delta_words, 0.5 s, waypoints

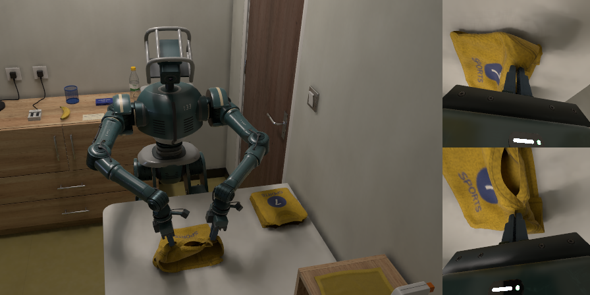R -152 1203 1295, 20 98 5, 23 0 -97, 2. L 6 1206 1335, -19 98 -4, 24 1 -97, 5. Base. Camera 2077, 2 51 86, 100 -3 0

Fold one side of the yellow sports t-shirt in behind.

R left 9 up 40 away 37 tipaway 0 close 2 L left 9 up 41 away 35 tipaway 0 open 2
